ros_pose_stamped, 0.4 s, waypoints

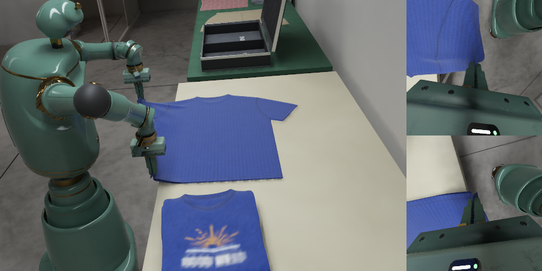R 348 -310 47, 0 -1 -100, -97 23 0, 4. L 358 207 103, 1 1 -100, -97 22 -1, 4. Base. Camera 343 -1523 864, 14 85 -50, 97 -21 -9
right_pose: {position: {x: 0.3480, y: -0.3095, z: 0.0469}, orientation: {x: 0.619, y: -0.785, z: 0.004, w: 0.004}}
right_gripper: {position: 0.0039}
left_pose: {position: {x: 0.3580, y: 0.2070, z: 0.1032}, orientation: {x: -0.623, y: 0.782, z: 0.000, w: 0.007}}
left_gripper: {position: 0.0035}
base: {forward: 0.0000, left: 0.0000, turn_left: 0.000}

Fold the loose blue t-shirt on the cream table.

right_pose: {position: {x: 0.3589, y: -0.3121, z: 0.0592}, orientation: {x: 0.619, y: -0.785, z: 0.004, w: 0.004}}
right_gripper: {position: 0.0019}
left_pose: {position: {x: 0.3915, y: 0.1990, z: 0.1482}, orientation: {x: -0.623, y: 0.782, z: 0.000, w: 0.006}}
left_gripper: {position: 0.0018}
